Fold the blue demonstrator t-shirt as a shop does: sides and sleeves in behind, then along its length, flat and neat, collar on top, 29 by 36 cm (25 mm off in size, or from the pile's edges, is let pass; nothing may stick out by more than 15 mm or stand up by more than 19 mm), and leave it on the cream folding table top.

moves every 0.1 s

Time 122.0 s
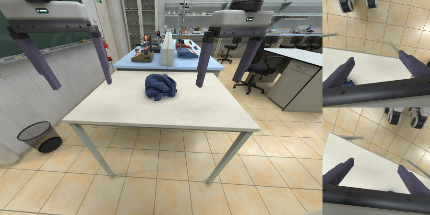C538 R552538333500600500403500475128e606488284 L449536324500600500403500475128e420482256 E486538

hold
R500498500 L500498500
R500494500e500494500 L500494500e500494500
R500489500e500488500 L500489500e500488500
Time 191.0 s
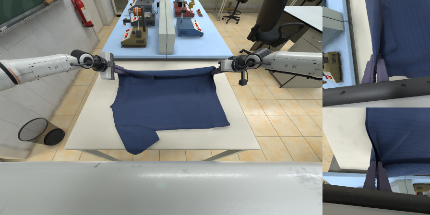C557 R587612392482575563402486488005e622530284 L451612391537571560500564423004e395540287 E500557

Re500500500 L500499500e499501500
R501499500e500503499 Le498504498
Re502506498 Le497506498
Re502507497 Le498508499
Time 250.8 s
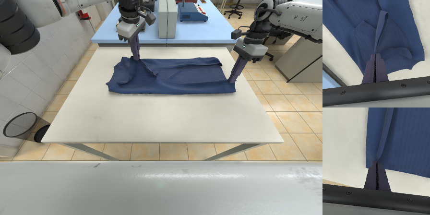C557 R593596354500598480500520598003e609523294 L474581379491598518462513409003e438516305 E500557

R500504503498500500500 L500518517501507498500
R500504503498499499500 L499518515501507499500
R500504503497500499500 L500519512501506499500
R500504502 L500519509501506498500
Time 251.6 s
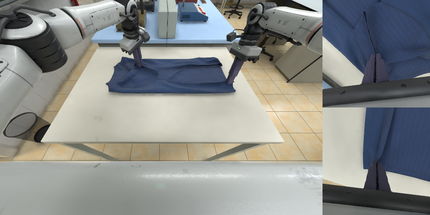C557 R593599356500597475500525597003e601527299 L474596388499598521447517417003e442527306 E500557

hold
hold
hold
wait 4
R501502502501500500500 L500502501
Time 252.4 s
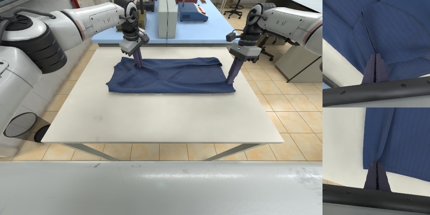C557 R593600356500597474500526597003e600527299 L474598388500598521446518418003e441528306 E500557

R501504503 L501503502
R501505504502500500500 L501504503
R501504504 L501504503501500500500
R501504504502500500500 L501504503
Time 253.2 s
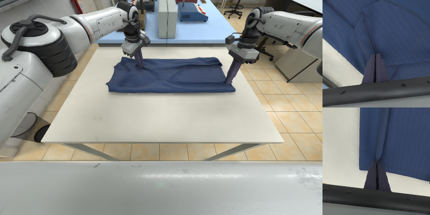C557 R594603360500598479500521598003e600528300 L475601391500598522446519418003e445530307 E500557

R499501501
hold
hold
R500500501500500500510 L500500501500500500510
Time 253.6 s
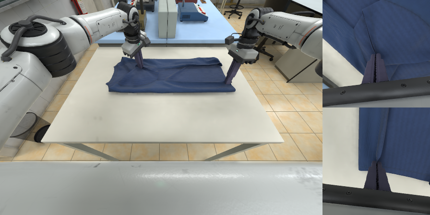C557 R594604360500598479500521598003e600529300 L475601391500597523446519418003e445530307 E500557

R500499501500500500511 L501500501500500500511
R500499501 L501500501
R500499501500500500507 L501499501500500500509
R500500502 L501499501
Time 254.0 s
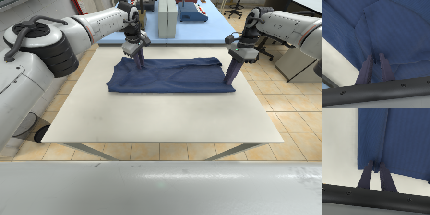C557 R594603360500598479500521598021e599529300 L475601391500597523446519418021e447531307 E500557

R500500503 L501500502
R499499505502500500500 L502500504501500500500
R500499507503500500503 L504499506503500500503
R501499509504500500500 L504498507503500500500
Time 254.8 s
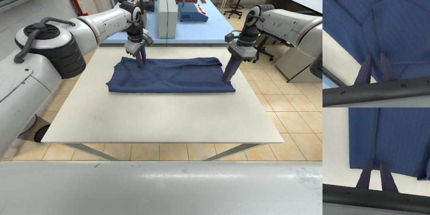C557 R594603367500599487499513599024e598529301 L477600396500596528446524419024e450531306 E500557

R501488504506493500503 L494488497504500500500
R501483502507492500500 L490484494503500500500
R501482502507492501500e519484487 L490481492502500500500
R502481502507492501500 L489480491502500500500e472481494
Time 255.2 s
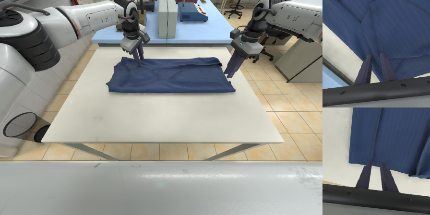C557 R595596368501600497488503599027e606523296 L474593393500594533446528420024e437525306 E500557

R502480503507491500500 L488480490503500500500
R502480503507491500500 L487481490503500500500
R503481502506492500500 L487482490502500500500
R505482503 L484484490
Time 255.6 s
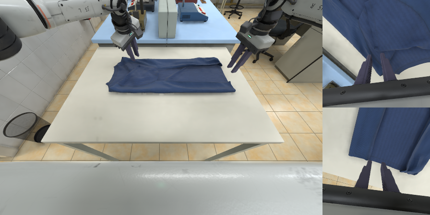C557 R596588369500600508475492596027e612518291 L469585389500593537446531422024e426518302 E500557

R508484503501499500500 L481487490
R510485504 L478489489
R512485504 L477489489
R512485504 L476489489
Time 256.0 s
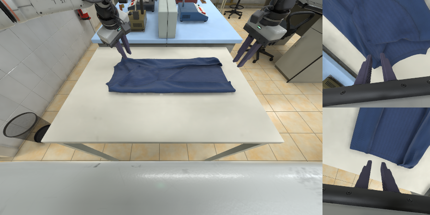C557 R600581371500600509474491596027e612516291 L459579384500593538446532422024e415514298 E500557

R511487504 L477491489
R507492502 L486494493
hold
R501500500
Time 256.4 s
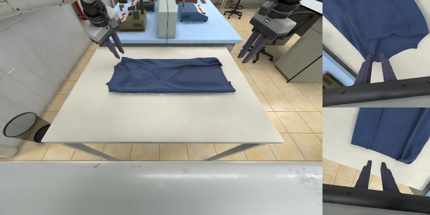C557 R603577372500600509474492596027e610515291 L453577381500593537446531422024e410513295 E500557

hold
R499501502
R496506509504502501500
R493512516508504502504
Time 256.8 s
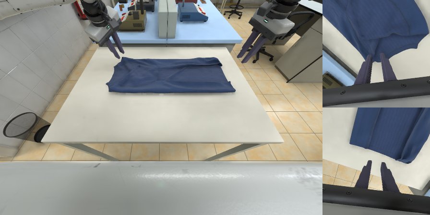C557 R602578373500599511475489596027e610516291 L453577381500593537446531422024e410513295 E500557

R492515518509505502500
R492515518510506502507
R493513519510506502500
R493513518510505502500
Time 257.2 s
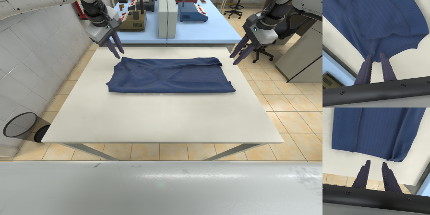C557 R599584381498597525484475595034e613519290 L453577381500593537446531422024e410513295 E500557

R494513517510505501500
R494513517510505501505
R494513516509505502500
R495513515509506502500
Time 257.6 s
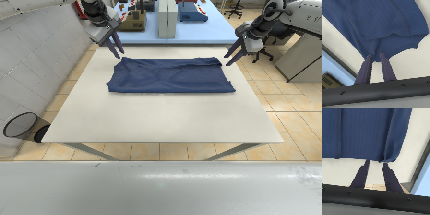C557 R596590389499592539492461592039e614522290 L453577381500593537446531422024e410513295 E500557

R497512515510506502500
R497512514509505502500
R498511512506503501500
R499512509502501500503
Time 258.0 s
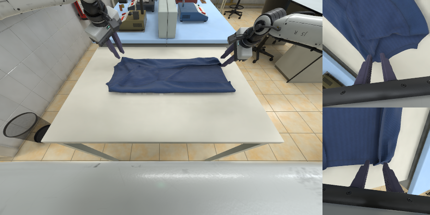C557 R595595395500587550500450587039e615525290 L453577381500593537446531422024e410513295 E500557

R500512507
R500511506
R500511506
R500510506
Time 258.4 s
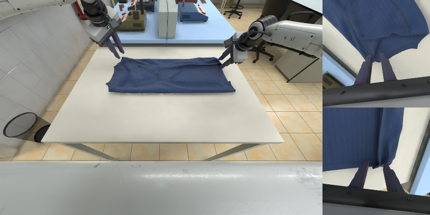C557 R595600397500587550500450587042e612528292 L453577381500593537446531422024e410513295 E500557

R500506504
hold
hold
R500501499500500500497
R500501500500500500490
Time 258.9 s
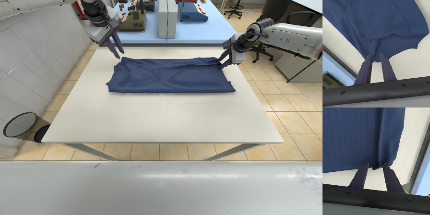C557 R595602399500587550500450587041e611529293 L453577381500593537446531422024e410513295 E500557

R500500500500500500490
R500500500500500500507
hold
hold
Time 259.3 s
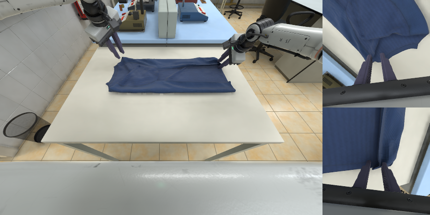C557 R595602399500587550500450587031e611529293 L453577381500593537446531422024e410513295 E500557

hold
hold
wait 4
R502500500
R503501500500500500497
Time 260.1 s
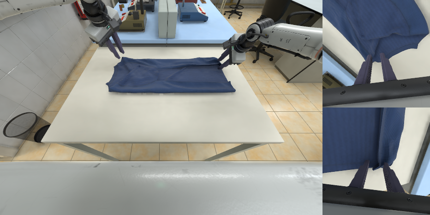C557 R595602399500587550500450587041e611529293 L453577381500593537446531422024e410513295 E500557

R504501501
R503501501500500500490
R501501501
R500501502500500500492
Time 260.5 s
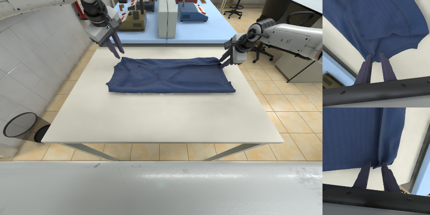C557 R596602399500587550500450587031e611530293 L453577381500593537446531422024e410513295 E500557

R500501502
R501502502500500500492
R501502503
R500501503500500500494
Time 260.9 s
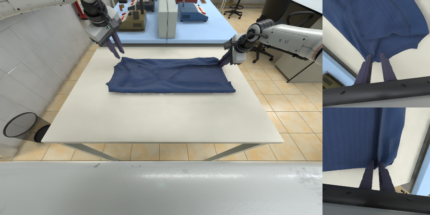C557 R596603400500587550500450587015e610531294 L453577381500593537446531422024e410513295 E500557

R500501503
R500501503500500500495
R500502502
R500502501
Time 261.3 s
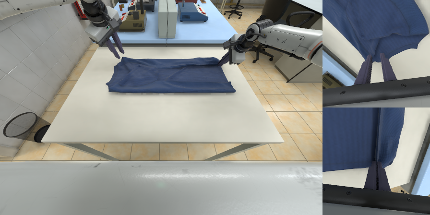C557 R596603401500587550500450587002e609531295 L453577381500593537446531422024e410513295 E500557

R500501501
hold
hold
R501500499504500500500
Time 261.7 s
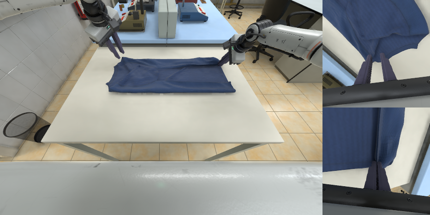C557 R596604402500586550500450586002e608531295 L453577381500593537446531422024e410513295 E500557

R501499497508500500500e518494487
R502498496510500500500
R501497496509500500500
R501498497509500500500
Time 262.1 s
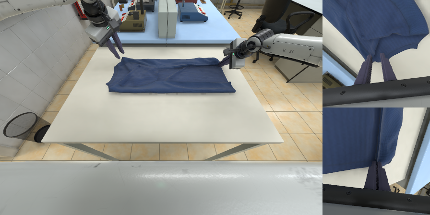C557 R597603400500579562500438579002e616530289 L453577381500593537446531422024e410513295 E500557

R500498497508500500500
R499501497505499500500
R500503498
R500503499
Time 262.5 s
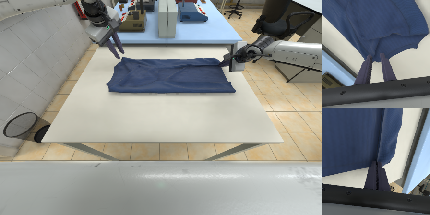C557 R597604399500574567499433574002e620530286 L453577381500593537446531422024e410513295 E500557

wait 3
R500500500500500500510
R500499499
hold
R500498499500500500516
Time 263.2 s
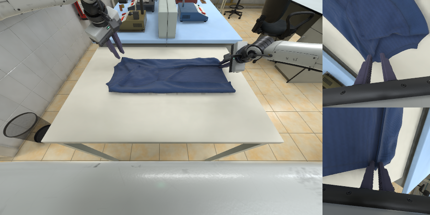C557 R597603399500574567499433574012e620530286 L453577381500593537446531422024e410513295 E500557

R500498499
R500500498
R500498494
R500496490
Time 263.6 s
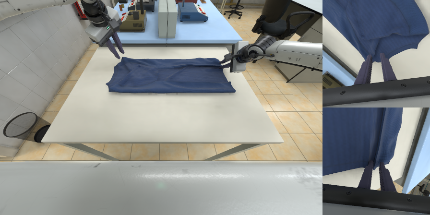C557 R597602397500574567499433574018e621529285 L453577381500593537446531422024e410513295 E500557

R500495489
R500495491500500500497e505493494
R499491496497501500500
R498487502494501500494
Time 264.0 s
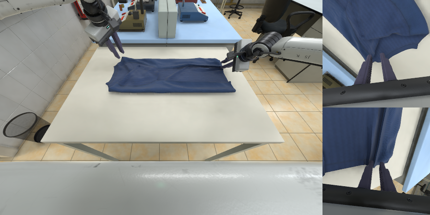C557 R597598394500576565500435576018e623526282 L453577381500593537446531422024e410513295 E500557

R496486505493500500500
R495488507494499500500
R493492513496500500497
R493498519498500500495
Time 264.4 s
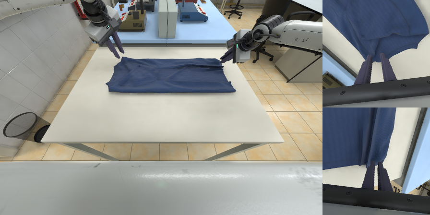C557 R594594398500581559500441581005e617524288 L453577381500593537446531422024e410513295 E500557

R491501524
R491501526501500500495
R491501524
R494502519
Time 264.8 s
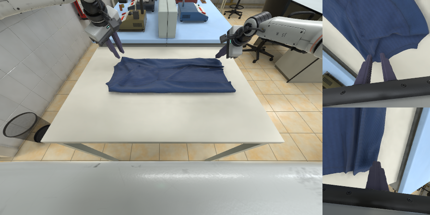C557 R590595409499581559499441581000e607527296 L453577381500593537446531422024e410513295 E500557

R497505512
R499510505
R500513501
R500516500
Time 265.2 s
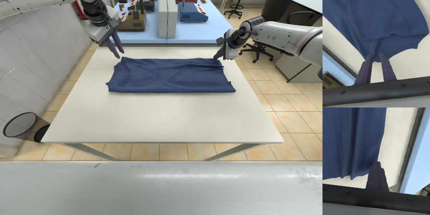C557 R590599411500581559499441581000e603530298 L453577381500593537446531422024e410513295 E500557

R500515501
R500512501
hold
R500502500
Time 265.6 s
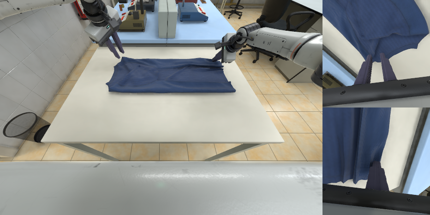C557 R590603411500581559499441581000e602533299 L453577381500593537446531422024e410513295 E500557

hold
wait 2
R501502502
R501502504
R500502504
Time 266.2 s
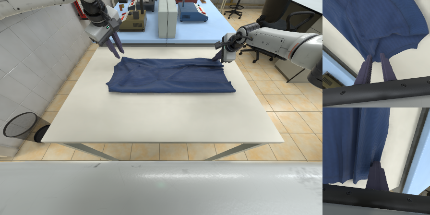C557 R590603412500581559499441581000e601534299 L453577381500593537446531422024e410513295 E500557

R499502504
R500502504
R500502505
R500501505
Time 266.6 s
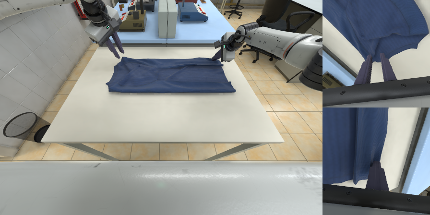C557 R590603414500581559499441581000e598535301 L453577381500593537446531422024e410513295 E500557

R500501505
R500502504
R500502504
R500501503
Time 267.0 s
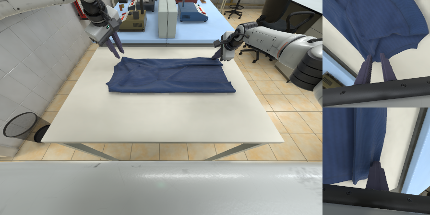C557 R590603416500581559499441581000e595536302 L453577381500593537446531422024e410513295 E500557

hold
hold
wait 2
R500495500
R500488499
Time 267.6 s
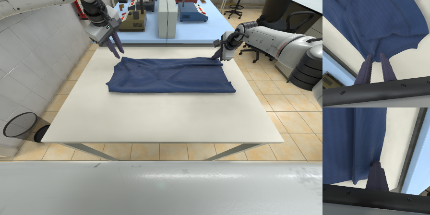C557 R590602416500581559499441581000e595536302 L453577381500593537446531422024e410513295 E500557

R500484498
R500484497
R501484496
R500485495499501500510
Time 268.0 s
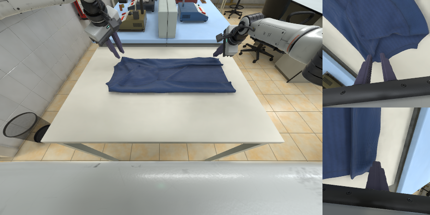C557 R590596415500581559499441581000e598531301 L453577381500593537446531422024e410513295 E500557

R497485492497504502508
R493486488495507504513
R491486486494508505500
R490485484494508505517
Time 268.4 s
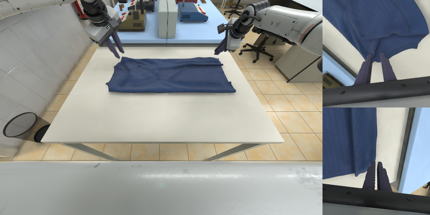C557 R588589410501584554510446584006e599526300 L453577381500593537446531422024e410513295 E500557

R489486483494508504500
R488486482494508504508
R487486481493508505500
R486485480493509505506e499484497
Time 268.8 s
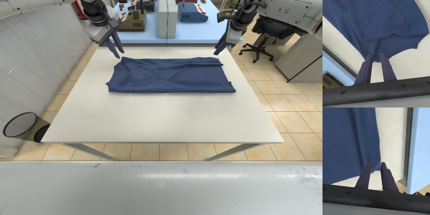C557 R582583402501589546523455586026e601520298 L453577381500593537446531422024e410513295 E500557

R485485479494509504500e500483497
R484485479494508504507
R484486478493508505500
R484487479494508505500
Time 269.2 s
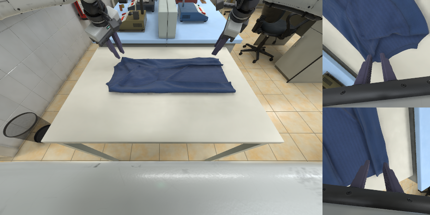C557 R576576393501593537538465586039e601514297 L453577381500593537446531422024e410513295 E500557

R490492487
R497497496
R500501500499500500500
hold
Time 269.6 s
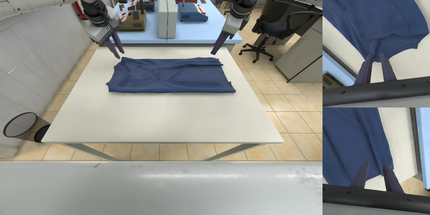C557 R573574389500594534542469585039e601512296 L453577381500593537446531422024e410513295 E500557

hold
R487500500500505503500 L497501493500506501504
R474500500500511506503 L494503486500511502507
R468500499499513507500 L491504484500513502500
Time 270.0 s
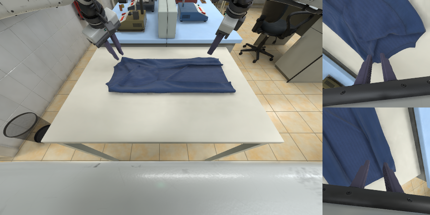C557 R569574389499594534547471583039e598512297 L452577379501593537441530425024e406513293 E500557

R468500499499513508504 L492504484499513502509
R469500500500513508500 L493504484499513502500
R469500500500513508500 L493504484499513503512
R469500500500513507500 L492504484499513503500
